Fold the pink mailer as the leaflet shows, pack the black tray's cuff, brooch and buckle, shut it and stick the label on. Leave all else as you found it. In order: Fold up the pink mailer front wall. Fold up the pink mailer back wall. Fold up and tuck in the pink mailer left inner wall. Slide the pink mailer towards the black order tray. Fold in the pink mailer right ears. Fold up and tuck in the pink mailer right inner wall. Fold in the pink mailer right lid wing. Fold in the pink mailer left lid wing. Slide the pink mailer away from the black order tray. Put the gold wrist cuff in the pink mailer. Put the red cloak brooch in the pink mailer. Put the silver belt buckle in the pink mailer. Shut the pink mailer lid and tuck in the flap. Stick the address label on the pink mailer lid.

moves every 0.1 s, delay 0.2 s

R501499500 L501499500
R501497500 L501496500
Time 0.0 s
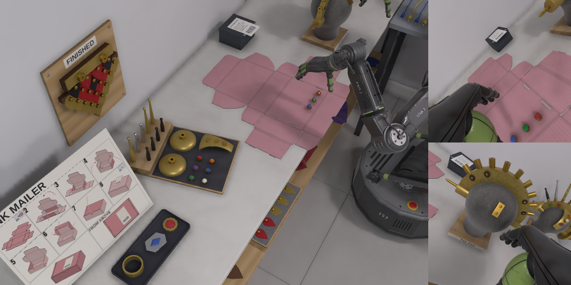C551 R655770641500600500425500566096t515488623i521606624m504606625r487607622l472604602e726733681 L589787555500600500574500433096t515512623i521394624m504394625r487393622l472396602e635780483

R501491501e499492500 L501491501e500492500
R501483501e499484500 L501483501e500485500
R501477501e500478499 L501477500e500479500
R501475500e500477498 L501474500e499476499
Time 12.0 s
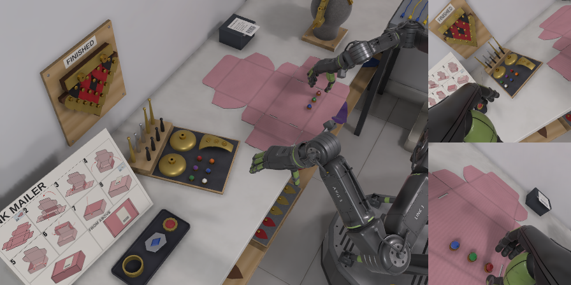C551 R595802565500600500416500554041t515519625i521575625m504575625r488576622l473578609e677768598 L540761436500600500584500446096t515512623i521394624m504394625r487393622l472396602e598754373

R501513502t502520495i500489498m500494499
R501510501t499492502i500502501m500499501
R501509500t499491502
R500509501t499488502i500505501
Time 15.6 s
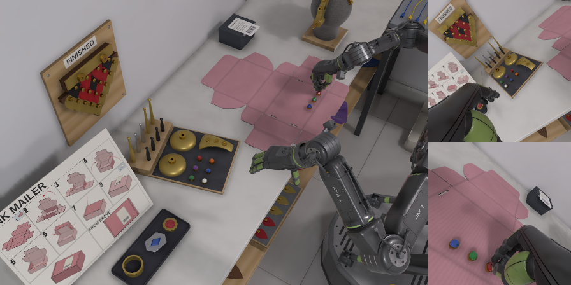C551 R595804565500600500416500554000t515540624i521552626m504552625r488551622l473553609e677768598 L540761436500600500584500446096t515512623i521394624m504394625r487393622l472396602e598754373

Rt501506498i500496498m500499499 L501498500500500500500
Rt501509497i500497499m500498499
Ri500497499
hold
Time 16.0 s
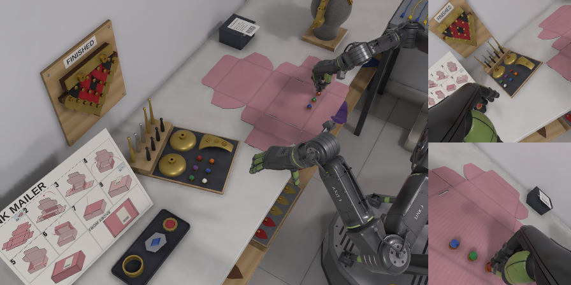C551 R595804565500600500416500554000t514540625i521549625m504550625r488551622l473553609e677768598 L540761437500600500584500446096t515512623i521394624m504394625r487393622l472396602e598754373

hold
Ri500498499
R500499501500498500500t501506498i500500499m500501500r500502500l499502500 L505501506501501501500t500492501i500507501m500508500r500508500l500506503
R498498501500493500500t500490501i501515503m499515503r499515503l497512502 L517509522503504503500t500489501i500512501m500512500r500512500l500509505
R496497502501489500500t500467502i503537503m499534503r499535502l497532501 L527515538504507505500t500488501i500514501m500512500r500512500
R496497502501488500500t501455500i503550501m500543501r500538501l499536499 L531518544505508505500t500488500i500512500m500512500r500512500l501506503
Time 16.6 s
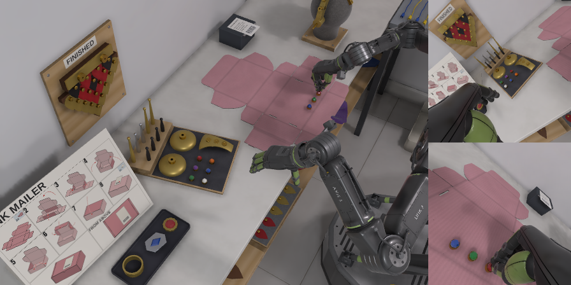C551 R595804565500600500415500553000t514540624i521549625m504549625r488551622l472553609e678768598 L541761437500600501584501446096t515511623i521396625m504395625r487395622l472397603e598755373

R495498502501487500500i499538499r501534497l502529496 L531518544506509505500t500488500i500511500m500512500r500512500l501508503
R495498501500487501500i498520497m501518498l502516495 L531518544506509505500t500488500i500510500m500512500r500512500l501510502
R495497501500487501500t500494499i497508497m501508498l502510496 L530518544506509504500i500503500m500502500r500506500l500509501
R495497502501487500500i499503498 L530518544506511501500t500499500i500501500m500501500r500501500l500505500
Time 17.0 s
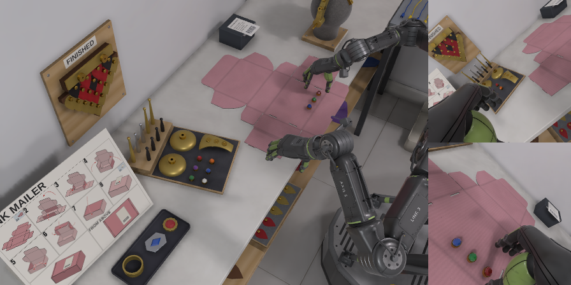C551 R592803566500600501407500537075t515501626i524592628m503590627r487590624l470589609e679766599 L553769455493599509577511437068t515495624i521413626m504411625r488411622l472407608e599763375

R495497502501487500500 L530518544506513498500t500493500i500504500m500503500r500502500l499503500e489515516
R495497502501487500500 L529518544505514496500t501477497i500513499m500509499e486525526
R495497502501487500500 L529518545505515496500t500499500i500501500m500501500l500501500e487531532
R495498501500487500500 L529519544505514498500i500498500m500501500e491533534
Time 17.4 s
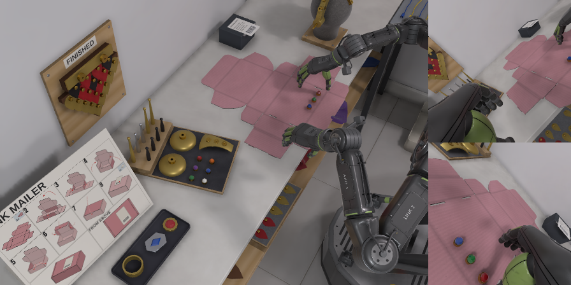C551 R589802566500600502402499518088t515495625i521599625m504598625r488599622l472599605e680765600 L566778475493598518565518426056t515488624i521418626m504416625r488417622l473416609e595767379

R495497501500488501500 L530519544505513500500m500498500
R495496501501488501500 L531518543506512502500
R495497501501487500500 L531519543508510503500
R495498501501487500500 L530520543509508506500
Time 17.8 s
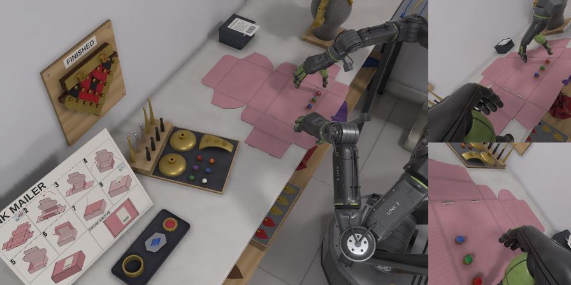C551 R587801567499600503400499498088t515495625i521599625m504598625r488599622l472599605e680763600 L579786494501597526549522415050t515485624i521420626m504420625r488419622l473417609e591781394

R494497501500487500500 L530521542510506508500
R495497502500487500500 L530522540510502511500
R495497501501487501500 L527528534509499512500
R495497501501487501500 L518541521506495511500
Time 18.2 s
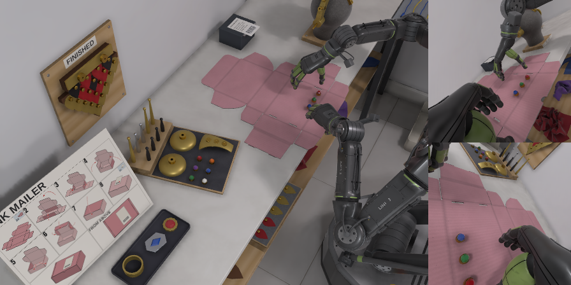C551 R584800568499600504403500476088t515495625i521599625m504598625r488599622l472599605e677762600 L593796516496592540534539414052t515487624i521420625m504420625r488419622l473417609e599800411

R494497501501487500500 L509545509503493508500
R494497500501487500500 L504527502
R494497500501487500500
R494497501501488500500e491494498 L499499499500500501500
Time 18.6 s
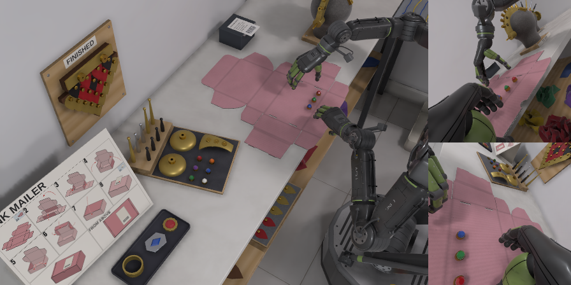C551 R581800569497600505409500459088t515495625i521599625m504598625r488599622l472599605e675761599 L599810525482587546534549420052t515487624i521420625m504420625r488419622l473417609e614809413

R495497502501488500500e490496497
R495497501501487500500e490498496
R495497500501487500500
R495497501501487500500
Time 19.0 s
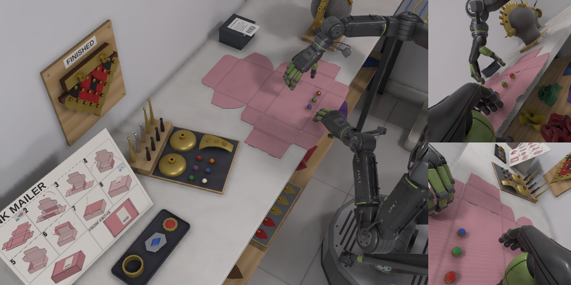C551 R579799569497600506418501443088t515495625i521599625m504598625r488599622l472599605e671760598 L599812525480587546533550420052t515487624i521420625m504420625r488419622l473417609e616810412

R494497501501487500500
R494497501501487500500
R495501501501488500500
R497512501501490500500
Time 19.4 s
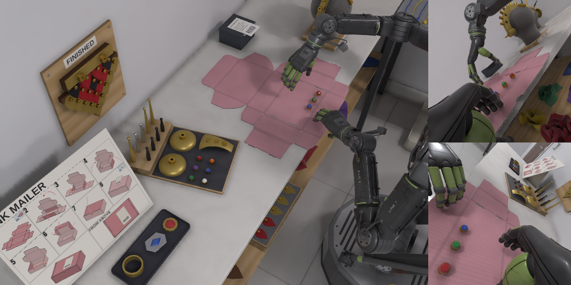C551 R576798570496600506431502427088t515495625i521599625m504598625r488599622l472599605e666759596 L599812525480587546533550420052t515487624i521420625m504420625r488419622l473417609e616810412

R498522500501493500500
R499524499
R500522500
R501521500
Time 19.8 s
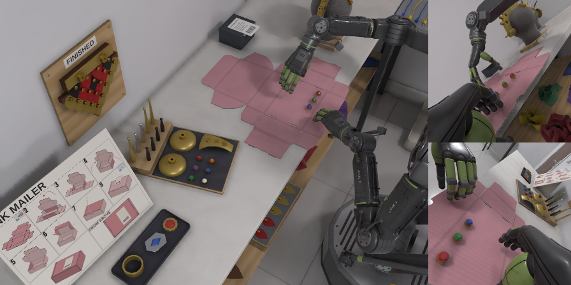C551 R574803570495600507443503418088t515495625i521599625m504598625r488599622l472599605e662761592 L599812525480587546533550420052t515487624i521420625m504420625r488419622l473417609e616810412

R501519500
R502513500
hold
Rm500501501
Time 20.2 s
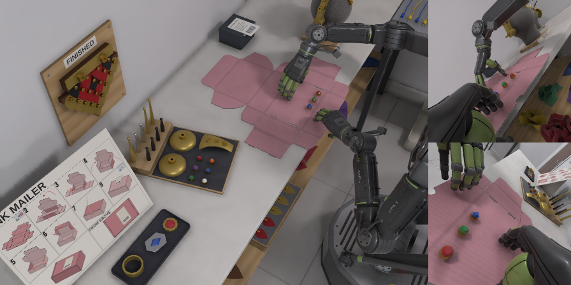C551 R573810570493600506444501417088t515495625i521599625m505597625r488599622l472599605e662765591 L600812525480587546533550420052t515487624i521420625m504420625r488419622l473417609e616810412

hold
Ri501499501 L499500500
Rt501500500m500502501
L498500500
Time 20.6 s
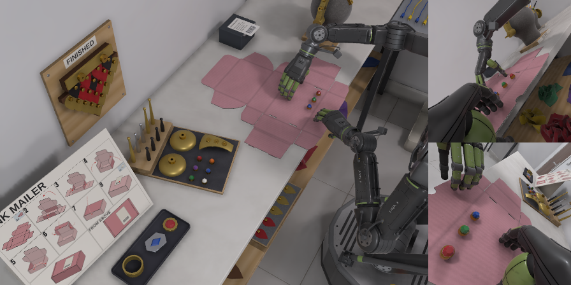C551 R574810570492600505444500417088t515495625i521599625m504598625r488599622l472599605e662765591 L600812525480587546533550420052t515487624i521420625m504420625r488419622l473417609e616810412

hold
Ri501500500
Rm499503501
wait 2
R501510499i501500499 L494499503
R501509500 L488498507
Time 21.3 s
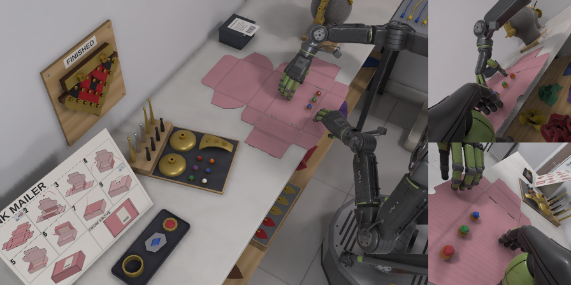C551 R574810570492600505444499417088t515495624i521598626m504598625r488599622l472599605e662765591 L599812525480587546533550420052t515487624i521420625m504420625r488419622l473417609e616810412

Rm499504501 L485496509
Rt501501500 L486494508
L492490504
L498483501
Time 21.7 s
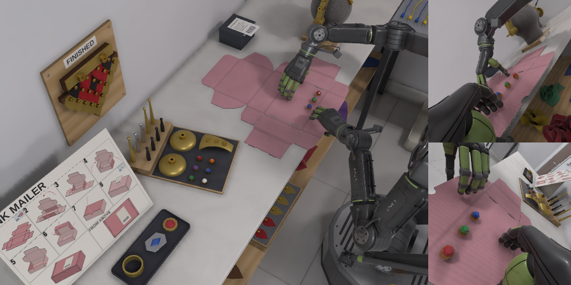C551 R574810570492600505444500417088t515495624i521599625m504597625r488599622l472599605e662765591 L595811527480587546533550420052t515487624i521420625m504420625r488419622l473417609e612809415

Rm500504501 L496476503498500499500t498496500
Ri500499501 L489470508495500497500t498495500
R501509500m500505501 L481469513493499496500t498493500
L476472516491497496500t498490500
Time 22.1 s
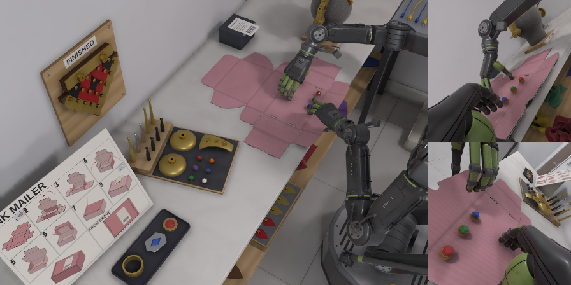C551 R574810570492600505444500417088t515495624i521599625m503598625r488599622l472599605e662765591 L593805528481588544534548419056t516491625i521420625m504420625r488419622l473417609e608808419

Rm501504501 L471480515492492497500t498489499
L468487514495488498500t499488499
Rt499499500i500498501 L467495510500483500500t499489499
Rt499499500m502504501 L469501506504479503500t498490499
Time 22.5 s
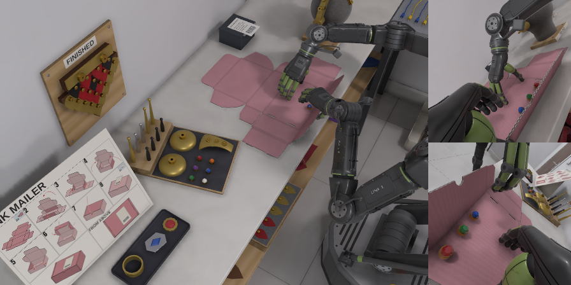C551 R573810570492600505443500418089t516496624i521599625m503599625r488599622l472599605e662765591 L584795534484593533541537416056t515491625i521420625m504420625r488419622l473417609e596802435

L471510504506478506500
Ri500498500 L473517503508479508500
Rt500507501i500497500m502498500 L481516502506486507500t498495500
Rt500515502i499494502m499495501 L490511501t499496500
